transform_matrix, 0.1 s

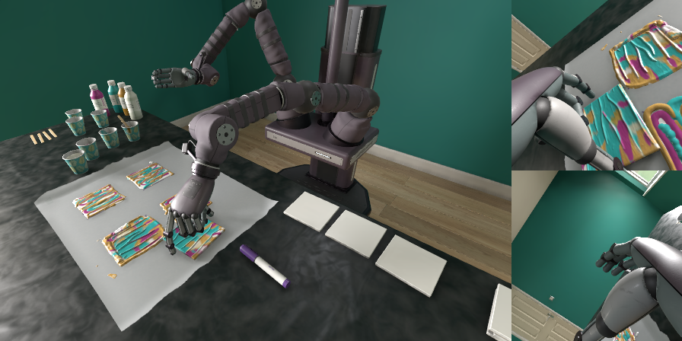R 549 -339 236, 68 72 16, 71 -69 10, 114, tips 15 -24 137, 21 109 141, 4 109 141, -13 110 136, -28 111 118. L 866 144 16, 0 0 -100, -99 -15 0, 83, tips 22 26 137, 15 -110 141, 7 -35 80, -9 -32 71, -22 -32 63. Camera 1087 572 502, -60 -57 -57, -67 74 -3
right matrix: -0.186 0.712 0.676 0.549 -0.044 -0.694 0.719 -0.339 0.981 0.104 0.161 0.236; gripper: 0.114; thumb: 0.015 -0.024 0.137; index: 0.021 0.109 0.141; middle: 0.004 0.109 0.141; ring: -0.013 0.110 0.136; little: -0.028 0.111 0.118
left matrix: 0.145 -0.989 0.004 0.866 -0.989 -0.145 0.005 0.144 -0.004 -0.005 -1.000 0.016; gripper: 0.083; thumb: 0.022 0.026 0.137; index: 0.015 -0.110 0.141; middle: 0.007 -0.035 0.080; ring: -0.009 -0.032 0.071; little: -0.022 -0.032 0.063

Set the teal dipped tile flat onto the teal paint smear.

right matrix: -0.188 0.712 0.676 0.549 -0.043 -0.694 0.719 -0.339 0.981 0.106 0.161 0.236
left matrix: 0.145 -0.989 0.004 0.867 -0.989 -0.145 0.005 0.144 -0.004 -0.005 -1.000 0.013; thumb: 0.017 0.025 0.137; index: 0.015 -0.109 0.141; little: -0.022 -0.031 0.063
